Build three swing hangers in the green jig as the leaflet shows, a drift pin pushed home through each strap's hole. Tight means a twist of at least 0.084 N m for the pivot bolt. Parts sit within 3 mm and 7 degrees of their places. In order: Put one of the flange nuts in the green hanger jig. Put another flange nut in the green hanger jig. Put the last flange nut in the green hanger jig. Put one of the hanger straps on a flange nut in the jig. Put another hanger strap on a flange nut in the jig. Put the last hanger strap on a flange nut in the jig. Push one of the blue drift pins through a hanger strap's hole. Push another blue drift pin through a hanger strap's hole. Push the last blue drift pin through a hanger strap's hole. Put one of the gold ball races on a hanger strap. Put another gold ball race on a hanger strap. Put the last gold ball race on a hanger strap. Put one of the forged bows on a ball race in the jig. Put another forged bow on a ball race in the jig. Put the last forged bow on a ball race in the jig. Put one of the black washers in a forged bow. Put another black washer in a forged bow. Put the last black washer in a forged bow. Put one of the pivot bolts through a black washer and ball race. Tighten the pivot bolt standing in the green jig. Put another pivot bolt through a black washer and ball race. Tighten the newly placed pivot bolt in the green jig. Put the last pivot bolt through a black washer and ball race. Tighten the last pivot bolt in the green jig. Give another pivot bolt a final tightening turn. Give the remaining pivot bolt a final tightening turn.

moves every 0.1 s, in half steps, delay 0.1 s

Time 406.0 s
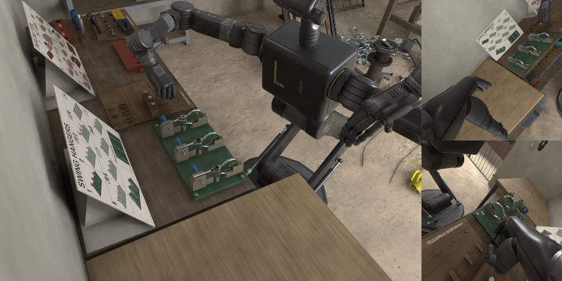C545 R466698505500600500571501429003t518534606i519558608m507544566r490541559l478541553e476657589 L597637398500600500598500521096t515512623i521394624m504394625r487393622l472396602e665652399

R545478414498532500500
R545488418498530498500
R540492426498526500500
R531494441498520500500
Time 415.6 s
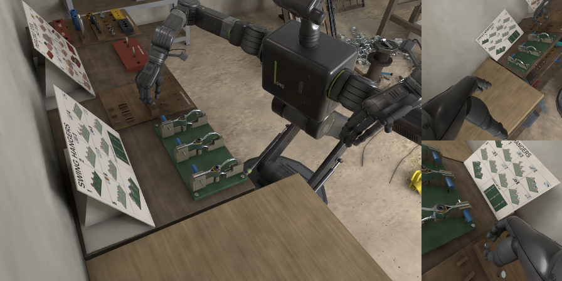C545 R453698502500600501445500416024t515527625i524566625m507566625r490540566l479539560e482657599 L597637398500600500598500521096t515512623i521394624m504394625r487393622l472396602e665652399

R500512502
hold
hold
hold
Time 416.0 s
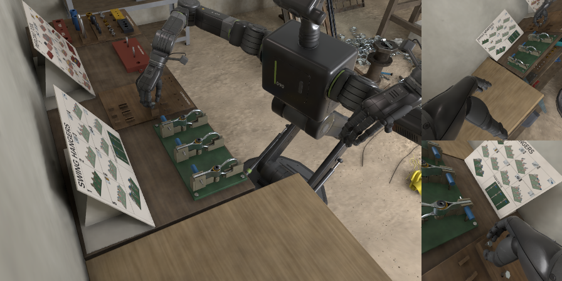C545 R453701502500600501445500417024t515527625i524566625m507566625r490540566l479539560e482658599 L597637398500600500598500521096t515512623i521394624m504394625r487393622l472396602e665652399

Rt500506500i500495500m500495500
hold
Rt500506500i500495500m499495500
Rt500505500i500495500m500495500
Rt500505500i500495500m500495500
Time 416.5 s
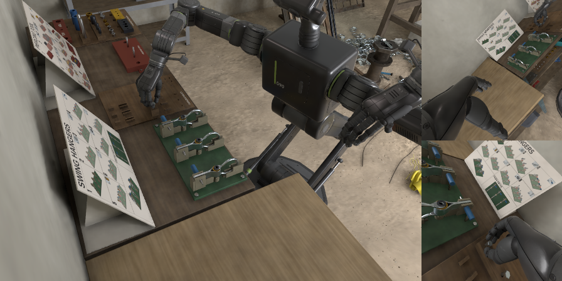C545 R453701502500600501445500417013t515533625i524561625m506561625r490540566l479539560e482658599 L597637398500600500598500521096t515512623i521394624m504394625r487393622l472396602e665652399

Rt500505500i500495500m500495500
Rt500501500i500494500m499500500
Rt500505498i499498499m500498499r500500499l500500499
Rt501509497i499497498m500496498r500500497l500500497
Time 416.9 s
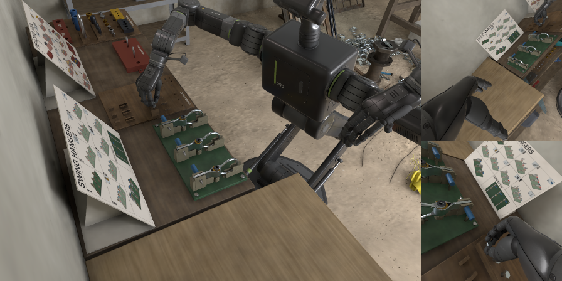C545 R453701502500600501445500417007t515535625i524556626m506558626r490540566l479539560e482658599 L597637398500600500598500521096t515512623i521394624m504394625r487393622l472396602e665652399

Rt501508497i499499498m500497498l501500497
Rt501506498r500500497
Rr500500497l501501498
Rt500504499i499497499m500497499l500500498
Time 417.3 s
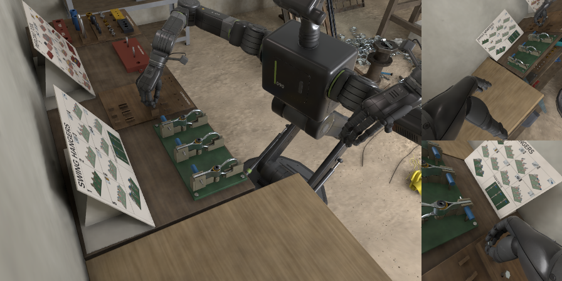C545 R453701502500600501445500416006t515537624i524558625m506558625r490540563l479539557e482658599 L597637398500600500598500521096t515512623i521394624m504394625r487393622l472396602e665652399

Rr500500497l500500498
hold
R500496500r500501498l500501498
R500482500e498492500
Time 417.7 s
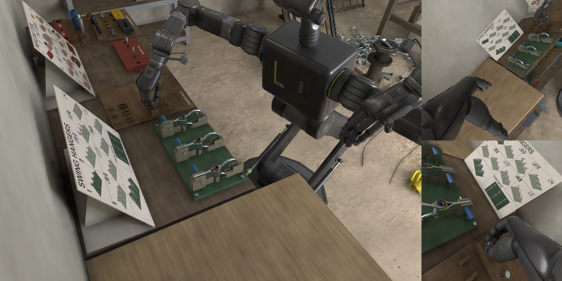C545 R453701502500600501445500416006t515536624i524557625m506558625r490540560l479540554e482658599 L597637398500600500598500521096t515512623i521394624m504394625r487393622l472396602e665652399

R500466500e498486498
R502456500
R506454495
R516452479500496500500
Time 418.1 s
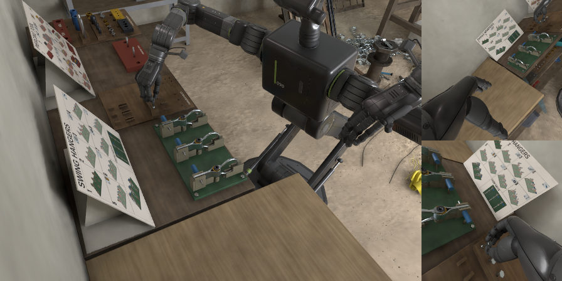C545 R453695502500600501445500416006t515536624i524557625m506558625r490541559l478541553e482656599 L597637398500600500598500521096t515512623i521394624m504394625r487393622l472396602e665651399

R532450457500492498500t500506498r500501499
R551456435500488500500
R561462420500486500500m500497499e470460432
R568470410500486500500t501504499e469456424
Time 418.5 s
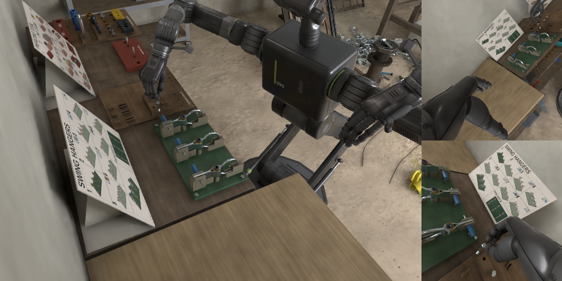C545 R460686492500600501450500413000t515541623i523555624m506556624r490542558l478541553e479651592 L597637398500600500598500521096t515512623i521394624m504394625r487393622l472396602e665652399

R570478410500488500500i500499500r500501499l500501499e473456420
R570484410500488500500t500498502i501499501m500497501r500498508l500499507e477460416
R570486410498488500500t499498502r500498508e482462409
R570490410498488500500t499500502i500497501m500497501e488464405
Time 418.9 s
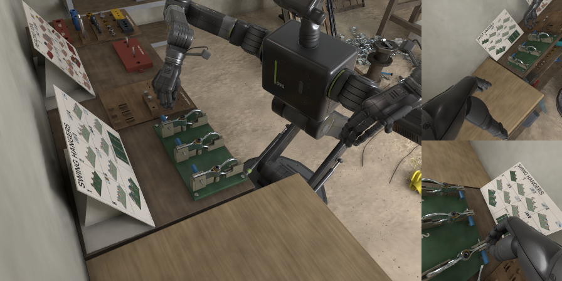C545 R475682473500600501458501409000t516541623i524554625m506554625r490540562l478540556e473642575 L597637398500600500598500521096t515512623i521394624m504394625r487393622l472396602e665652399

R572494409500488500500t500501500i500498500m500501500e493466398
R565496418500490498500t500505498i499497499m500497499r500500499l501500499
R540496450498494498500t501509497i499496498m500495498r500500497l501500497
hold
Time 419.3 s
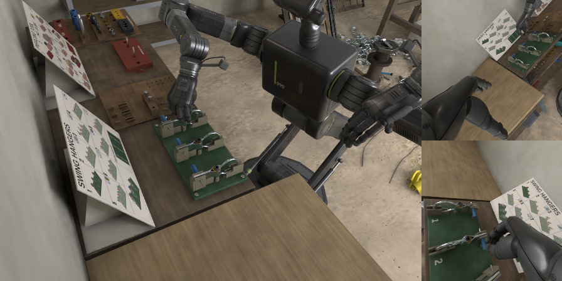C545 R488681456500600501465501406000t515542624i524552625m506552625r490540565l479539559e471635555 L597637397500600500598500521096t515512623i521394624m504394625r487393622l472396602e665652399

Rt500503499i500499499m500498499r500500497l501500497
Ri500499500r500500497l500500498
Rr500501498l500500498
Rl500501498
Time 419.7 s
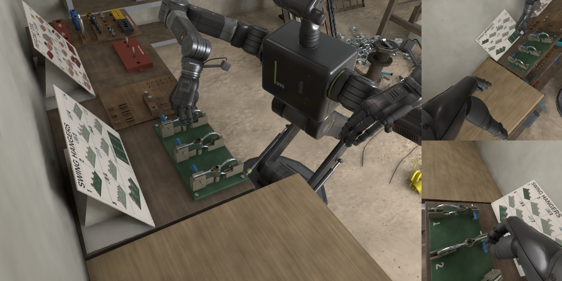C545 R489680455500600500466500406000t515543624i524552625m507551625r490540561l479540556e471635553 L597637398500600500598500521096t515512623i521394624m504394625r487393622l472396602e665652399

Rt500502499i499500500
Rt499492502i500513503m499495496
Rt500478504i498531504m498487477r500500501l500500501
Rt498462502i496541501m499489460r500500502
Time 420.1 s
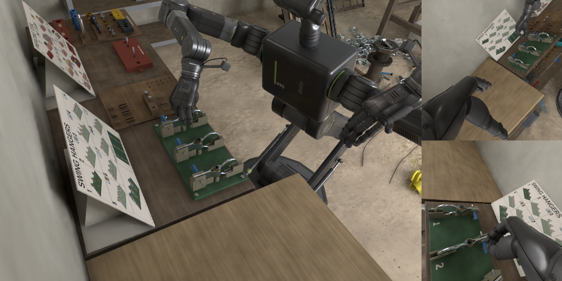C545 R489681455500600500466500406000t515539625i524559627m506549623r490541561l479541554e471635553 L597637397500600500598500521096t515512623i521394624m504394625r487393622l472396602e665652399

Rt501460499i494537496m501498458l500500503
Rt501469497i495524495m501504475r500500502l500500503
Rt501480496i495513496m501503491r500500502l500500502
Rt500489497m500502496r500500502l500500502
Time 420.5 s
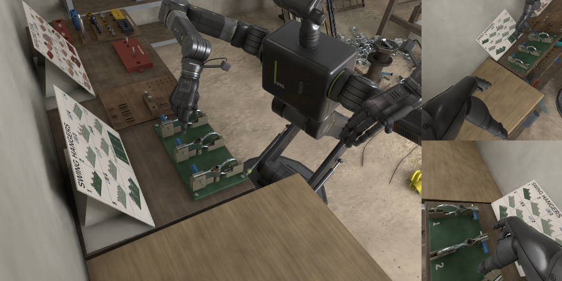C545 R489681455500600500466500406062t515495625i518602625m506542577r490541563l479540558e471635553 L597637397500600500598500521096t515512623i521394624m504394625r487393622l472396602e665652399

Ri498502499r500500502l500499501
hold
R500490502t500509501i500490501r500500501l501499501
R500472504t500515501i500484501
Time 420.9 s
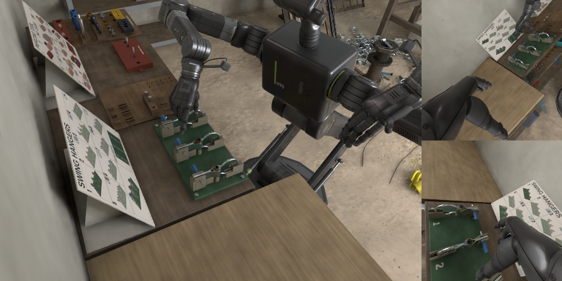C545 R489681455500600500466500406072t515488623i515605624m506544574r490541565l478539559e471635553 L597637397500600500598500521096t515512623i521394624m504394625r487393622l472396602e665652399

R501460506500504502500t500515499i500484496
R497464510503516506500t500512493i500486488
R491474515505526510500t501512486i501488484
R488482521505532512500t501511485i501490488
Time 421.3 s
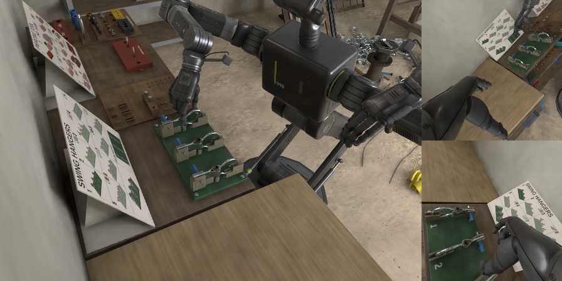C545 R488674456498600501459500409041t515507620i515583617m506544574r491541566l479539560e472632553 L597637398500600500598500521096t515512623i521394624m504394625r487393622l472396602e665652399

R484488527505534512500t500510489i501490494
R483492532507536511500t501512494i501490498e514470497
R481494534509536511500t501510498e515468493
R479496534509536511500t502510499i501495500 L500496504
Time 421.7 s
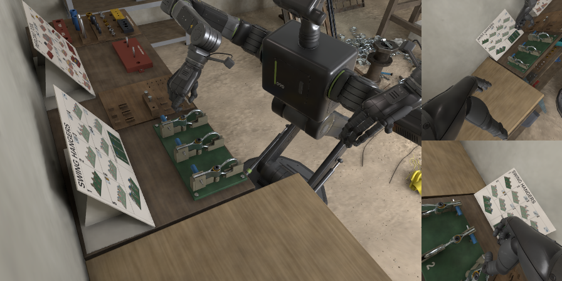C545 R484672461491599507438500421021t516521607i517570608m506544574r491541566l479539560e475627552 L597637398500600500598500521096t515512623i521394624m504394625r487393622l472396602e665652399

R479500534511536509500t500502500i500499500
R477504536511536509500t499497500i500497499m500500499r500500499l500500499
R477508536511536509500i500497500m501500500r499500500l499500500
R475510536511536509500t500502500m500500501
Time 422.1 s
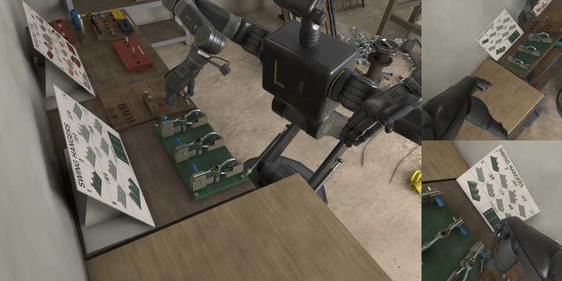C545 R480673468488598517420500440016t517524606i517567607m506544574r490540565l479539559e477623550 L597637398500600500598500521096t515512623i521394624m504394625r487393622l472396602e665652399

R475514536513536507500t501504500m500500501r500500501l500500501
R475518536513536507500
R475522536512536505500t500500499i500499500l501500500e504494482
R475526536512536505500t500502499i501496499m500500498r500500498l500500498e506492481
